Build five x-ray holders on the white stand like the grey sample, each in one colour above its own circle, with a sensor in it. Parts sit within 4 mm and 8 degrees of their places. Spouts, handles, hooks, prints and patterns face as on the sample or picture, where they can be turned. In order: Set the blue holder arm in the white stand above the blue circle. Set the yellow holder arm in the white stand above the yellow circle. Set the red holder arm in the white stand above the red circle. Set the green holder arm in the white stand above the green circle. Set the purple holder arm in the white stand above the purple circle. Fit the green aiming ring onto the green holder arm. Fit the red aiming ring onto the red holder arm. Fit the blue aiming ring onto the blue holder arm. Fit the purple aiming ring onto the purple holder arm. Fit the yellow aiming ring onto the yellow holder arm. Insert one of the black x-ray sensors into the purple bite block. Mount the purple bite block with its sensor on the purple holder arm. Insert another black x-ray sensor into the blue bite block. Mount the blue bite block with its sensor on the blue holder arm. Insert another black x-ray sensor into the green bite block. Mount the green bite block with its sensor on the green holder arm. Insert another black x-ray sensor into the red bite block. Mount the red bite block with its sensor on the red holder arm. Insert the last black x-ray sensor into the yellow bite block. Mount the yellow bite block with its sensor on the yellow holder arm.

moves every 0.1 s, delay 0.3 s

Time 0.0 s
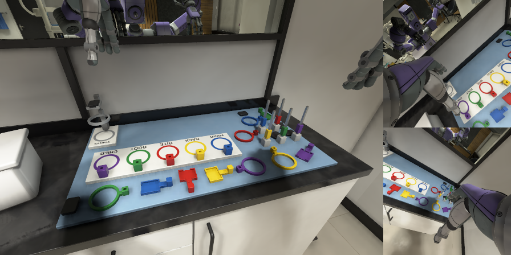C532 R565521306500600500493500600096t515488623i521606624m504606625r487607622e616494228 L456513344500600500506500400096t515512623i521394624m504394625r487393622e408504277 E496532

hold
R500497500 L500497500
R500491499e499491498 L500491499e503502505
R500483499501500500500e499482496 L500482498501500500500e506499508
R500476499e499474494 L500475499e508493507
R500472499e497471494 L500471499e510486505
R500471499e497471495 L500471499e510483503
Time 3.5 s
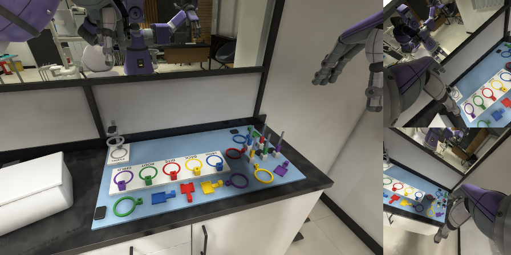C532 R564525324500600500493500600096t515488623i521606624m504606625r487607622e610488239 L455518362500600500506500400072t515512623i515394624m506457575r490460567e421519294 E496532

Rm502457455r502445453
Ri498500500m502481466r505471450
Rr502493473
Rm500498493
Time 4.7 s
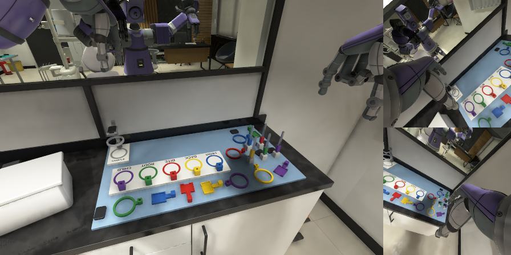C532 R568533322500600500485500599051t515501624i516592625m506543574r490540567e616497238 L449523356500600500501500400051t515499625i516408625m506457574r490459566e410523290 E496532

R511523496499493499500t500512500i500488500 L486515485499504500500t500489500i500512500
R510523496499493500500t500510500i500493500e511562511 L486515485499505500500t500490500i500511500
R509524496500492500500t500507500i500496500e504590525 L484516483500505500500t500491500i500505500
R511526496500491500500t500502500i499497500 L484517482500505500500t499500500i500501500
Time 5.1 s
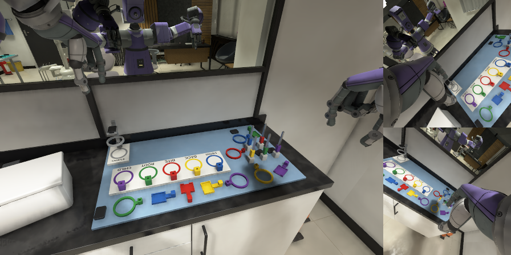C532 R573545320500600500471500596027t515517624i516575625m506543574r490540566e623516238 L442531348500600500493500400030t515485625i516423625m506457574r490459566e398530282 E496532

R513528495500491499500t500499500i499500500 L482518481500505500500t501492498i501512498m500500499r500500499
R514530493499491499500t501508498i501491498m500501499r500500499 L482519480499506500500t500499500i499502500m500499500
R516534492499489499500t500502500i500498500m500501500r499500500 L477524475499507500500t500492499i500507499
R520541491499487499500t501509498i501491498m500500499r500500499 L471531468499509500500t501481495i502515495m500500498r500500497
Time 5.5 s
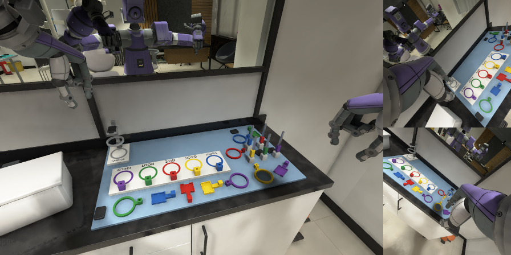C532 R577555318499600501459499591020t515522624i515571625m506543574r490540566e622550246 L435538340500600501486501401020t515479624i516431625m506457574r490459566e390535273 E496532

R519540492499487499500t501517495i502483495m500500497r500500497 L465537462500510500500t499500500i500497500m500500501r500500501
R512528494500491500500t499498501i499503501m500500501r500500501 L464537460500511500500t500506501m500500501
R507515496500495500500t499492502 L464538460500511500500i498488503
Ri498512503r500500502 L465537461499511499500
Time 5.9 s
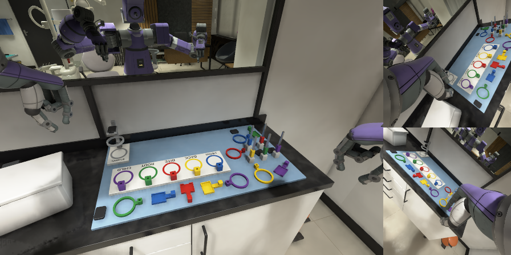C532 R585570315500600500444500583004t516532622i517560623m506543572r490540564e616568241 L424550328499600500474500403000t516465622i517443623m506456573r490459564e379540253 E496532

L466536463499511500500
L467534465500510500500
L473527472500508500500
L481518481500505500500
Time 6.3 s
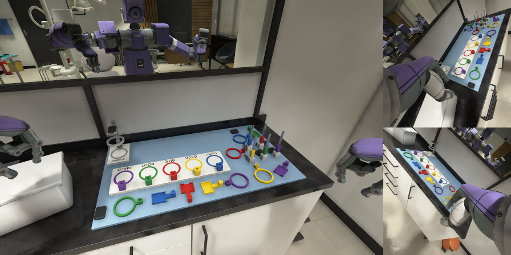C532 R586574314499600500441500580016t515525624i515569625m506544574r490540566e615571240 L410566312499600500459500409017t515475624i515431626m506456574r490459566e373530223 E496532

L490510490500503500500
L496504496
hold
hold
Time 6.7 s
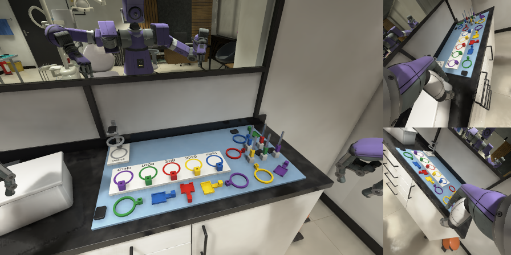C532 R586574314500600500441500581017t515524624i515569625m506544574r490540566e615571240 L402574303500600500451500413017t515476624i515431626m506456574r490459566e375520211 E496532

hold
B501498501
B502495502
B504491502
B506488503
B508484505
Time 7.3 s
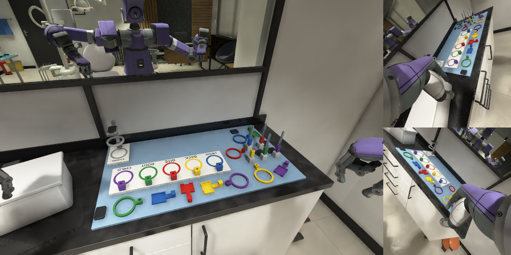C532 R587574314500600500441500581017t515524624i515569625m506544574r490540566e616571240 L402574303500600500451500413017t515476624i515431626m506456574r490459566e376520211 E496532

B509481506
B510478507
B512475507
B513473508
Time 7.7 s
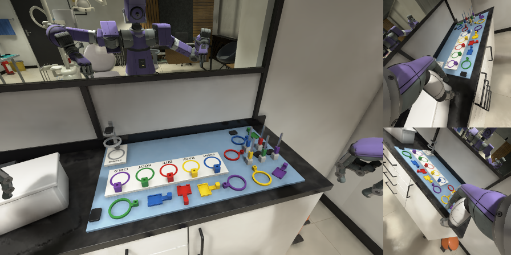C532 R586574314500600500441500581017t515524624i515569625m506544574r490540566e617571241 L402574303500600500451500413017t515476624i515431626m506456574r490459566e376520211 E496532

B515469509
B516467511
B516466511
B517464511
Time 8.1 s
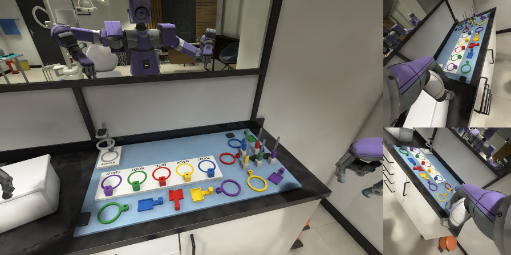C532 R587574314500600500441500581017t515524624i515569625m506544574r490540566e617571241 L402574303500600500451500413017t515476624i515431626m506456574r490459566e377520211 E496532

B518463511
B519461512
B519460512
B520459513
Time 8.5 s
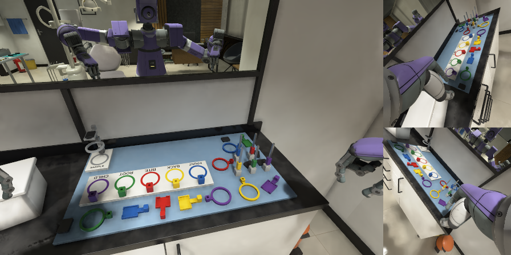C532 R586574314500600500441500581017t515524624i515569625m506544574r490540566e617571242 L402574303500600500451500413017t515476624i515431626m506456574r490459566e377520211 E496532

B520459513
B520459512
B520459512
B519460512
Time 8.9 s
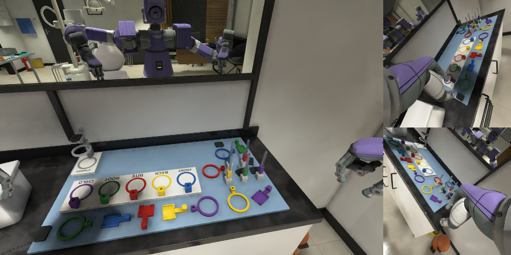C532 R586574314500600500441500581017t515524624i515569625m506544574r490540566e617571242 L402574303500600500451500413017t515476624i515431626m506456574r490459566e377520211 E496532

B519461512
B518462512
B517464511
B517465511
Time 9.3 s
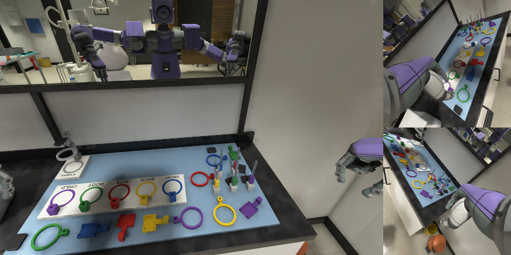C532 R586574314500600500441500581017t515524624i515569625m506544574r490540566e617571241 L402574303500600500451500413017t515476624i515431626m506456574r490459566e377520211 E496532

B516467510
B515469510
B514471509
B512475508
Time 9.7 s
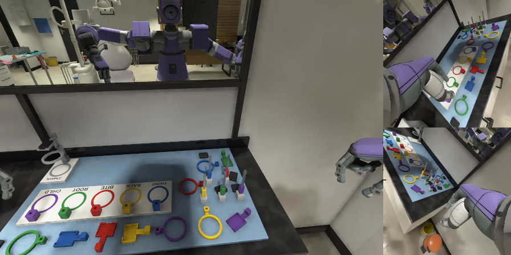C532 R586574314500600500441500581017t515524624i515569625m506544574r490540566e617571241 L402574303499600500451500413017t515476624i515431626m506456574r490459566e376520211 E496532

B511477507
B509481506
B508484505
B506487504
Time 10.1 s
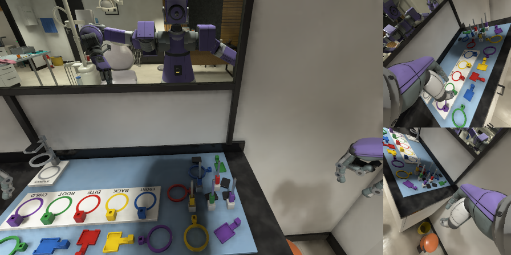C532 R586574314500600500441500581017t515524624i515569625m506544574r490540566e616571241 L402574303499600500451500413017t515476624i515431626m506456574r490459566e376520210 E496532

B504490503
B503494501
hold
hold
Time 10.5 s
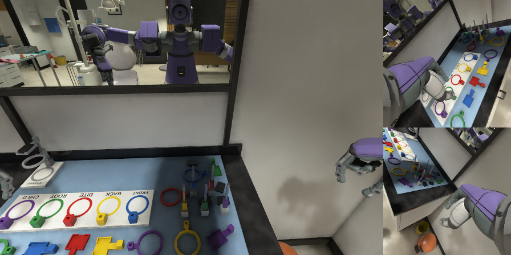C532 R586574314500600500441500581017t515524624i515569625m506544574r490540566e616571240 L402574303499600500451500413017t515476624i515431626m506456574r490459566e375520210 E496532

hold
hold
hold
hold
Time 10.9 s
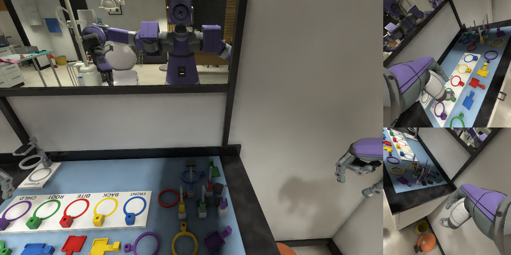C532 R586574314500600500441500581017t515524624i515569625m506544574r490540566e615571240 L402574303500600500451500413017t515476624i515431626m506456574r490459566e375520210 E496532

hold
hold
E505508
E517529
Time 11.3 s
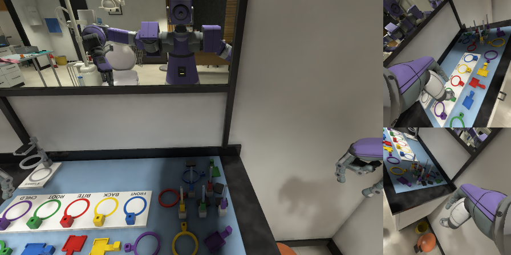C532 R586574314500600500441500581017t515524624i515569625m506544574r490540566e615571240 L402574303500600500451500413017t515476624i515431626m506456574r490459566e375520210 E496532

E532554
E539567
E533557
hold
hold
